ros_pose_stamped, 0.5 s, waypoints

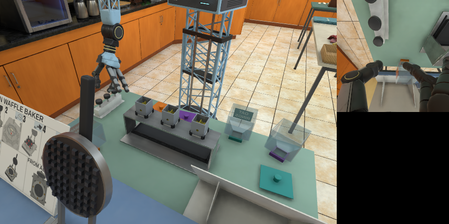R 698 -65 200, 44 13 -89, -27 96 1, 53, tips 0 -39 176, 30 125 157, 0 37 178, -30 125 157. Camera 1123 800 732, -58 -54 -61, -69 72 2
pose: {position: {x: 0.6983, y: -0.0646, z: 0.2004}, orientation: {x: -0.131, y: 0.963, z: 0.036, w: 0.234}}
gripper: {position: 0.0533}
thumb: {thumb_x: 0.0000, thumb_y: -0.0394, thumb_z: 0.1757}
index: {index_x: 0.0303, index_y: 0.1246, index_z: 0.1567}
middle: {middle_x: 0.0000, middle_y: 0.0372, middle_z: 0.1782}
ring: {ring_x: -0.0303, ring_y: 0.1246, ring_z: 0.1571}

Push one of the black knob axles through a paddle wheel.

pose: {position: {x: 0.7108, y: -0.1199, z: 0.1401}, orientation: {x: -0.128, y: 0.954, z: 0.036, w: 0.268}}
gripper: {position: 0.0535}
thumb: {thumb_x: 0.0000, thumb_y: -0.0395, thumb_z: 0.1756}
index: {index_x: 0.0303, index_y: 0.1241, index_z: 0.1573}
middle: {middle_x: 0.0000, middle_y: 0.0373, middle_z: 0.1781}
ring: {ring_x: -0.0303, ring_y: 0.1238, ring_z: 0.1580}
